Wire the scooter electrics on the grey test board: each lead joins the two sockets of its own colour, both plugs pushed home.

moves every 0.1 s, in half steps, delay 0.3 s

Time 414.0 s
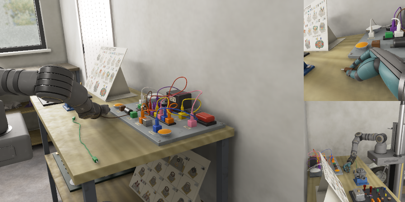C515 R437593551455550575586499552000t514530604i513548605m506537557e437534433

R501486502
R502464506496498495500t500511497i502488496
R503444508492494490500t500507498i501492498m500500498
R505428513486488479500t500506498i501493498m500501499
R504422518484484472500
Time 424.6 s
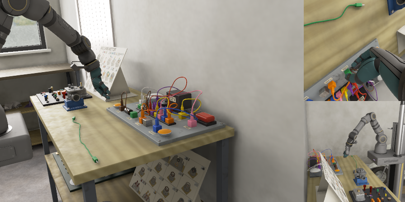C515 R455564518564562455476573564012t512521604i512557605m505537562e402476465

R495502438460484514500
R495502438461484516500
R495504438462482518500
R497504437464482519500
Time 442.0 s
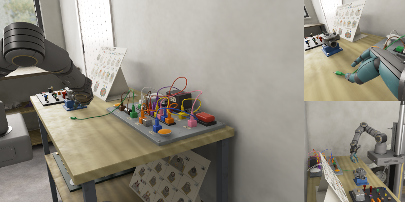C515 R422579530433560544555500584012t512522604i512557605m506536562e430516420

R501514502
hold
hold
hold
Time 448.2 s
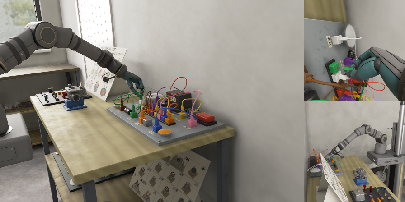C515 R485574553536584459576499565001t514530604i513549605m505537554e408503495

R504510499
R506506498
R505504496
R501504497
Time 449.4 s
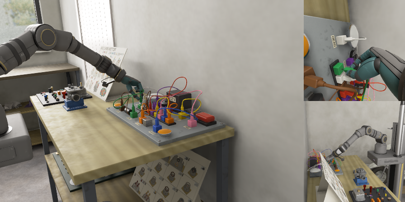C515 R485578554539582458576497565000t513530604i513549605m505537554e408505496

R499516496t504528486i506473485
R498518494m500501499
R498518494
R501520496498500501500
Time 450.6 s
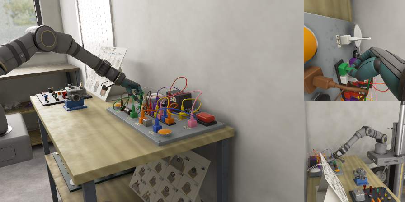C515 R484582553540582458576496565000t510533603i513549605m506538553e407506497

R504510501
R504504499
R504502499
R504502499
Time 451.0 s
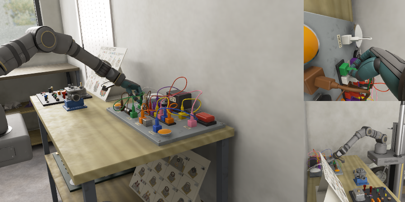C515 R484582553540582458576496565000t509533603i513549605m506538553e407507497

hold
hold
Rt503515494i503486494
Rt500501500i500500501
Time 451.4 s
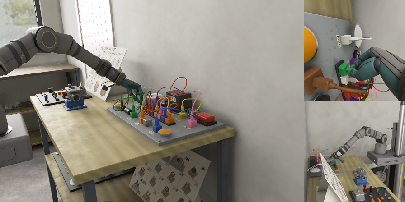C515 R485582553539582458576497565000t510532604i514549605m506538553e408507497

Rt500499500i500501500
Rt500499500i499502500
Rt500498499i499502499
Rt501498500i500502500
Rt502492500i500506500m500498503
Ri500504500m500499503
Rt502495501i499503500m499499507
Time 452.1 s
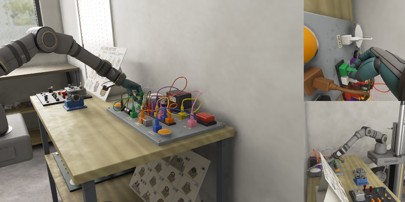C515 R485582554539582458576497565003t509529604i513551605m506538553e408507497

Ri499501500m499499506
Rm499500505
Rt501500500i500501500m500500503
R499496498
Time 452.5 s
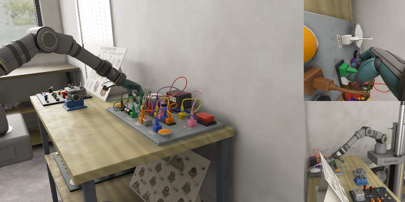C515 R485582553539582458576497565011t512522604i513556605m505537557e408507497

R498492501m500500502
R496480501
R493466505
R491442503501498502500
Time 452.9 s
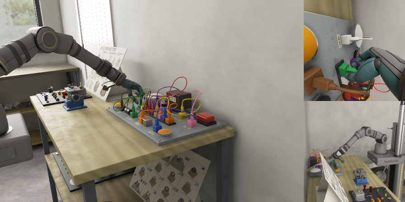C515 R485582554539582458576497565011t513522604i513557605m505536562e408507497

R485416501503496503500
R487396486504492505500
R490392459505490509500
R497400431506488511500
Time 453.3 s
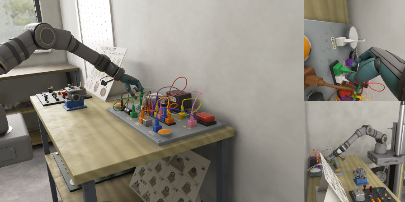C515 R483572555539582459575498566011t513522604i513557605m505536562e406501495

R504416408508488510500
R509436391508486510500
R514452381506486511500
R516466376506486511500
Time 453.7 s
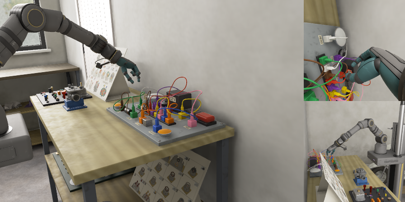C515 R482553544537586465570499571012t513522604i513557605m505536562e403485481

R517476373506488511500
R517486373506488511500
R519492373506486511500
R521500372506486511500
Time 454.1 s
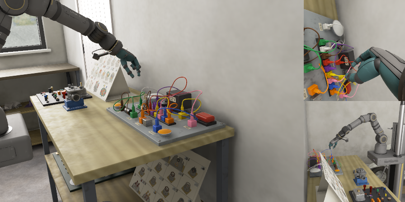C515 R484546521534590472563500578012t513522604i513557605m505536562e399475464

R522506369506486513500
R522512369506486513500e511504416
R521520372508486510500e515512410
R520524376508488510500
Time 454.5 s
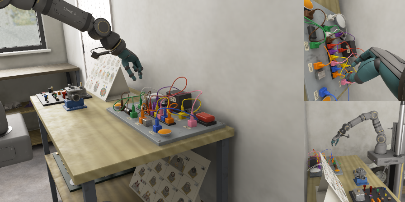C515 R488546498530593479556501583012t513522604i513557605m505536562e398472450

R519530385507488508500
R516534406505488509500
R512534430504492505500
R506530458501494504500
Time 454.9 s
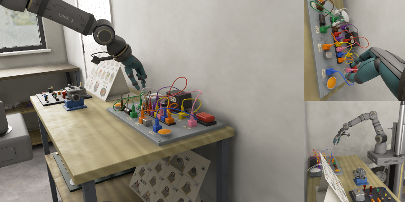C515 R491550475526596486549500587012t513522604i513557605m505536562e401475434

R504520480501498502500
R502512493
R501506497
hold
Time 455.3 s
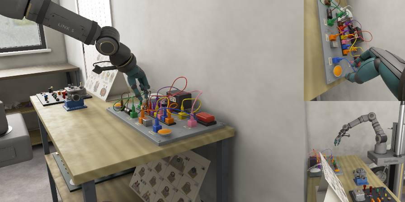C515 R493556466524597489545500589012t513522604i513557605m505536562e404479426

hold
hold
hold
hold
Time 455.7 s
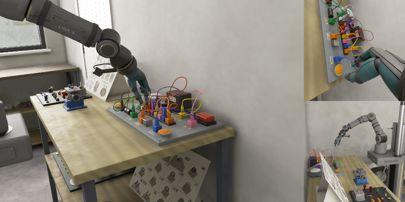C515 R493557465523597489545500589012t513522604i513557605m505536562e404479425

hold
hold
hold
hold
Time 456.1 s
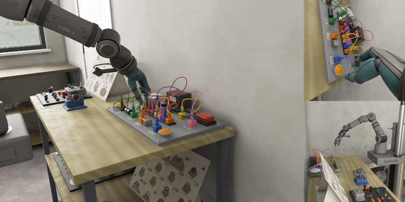C515 R493557465523597489545500589012t513522604i513557605m505536562e404479426

hold
hold
hold
hold
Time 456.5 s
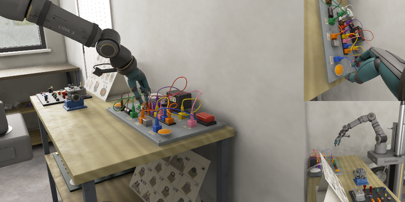C515 R493557465523597489545500589012t513522604i513557605m505536562e404479426

done
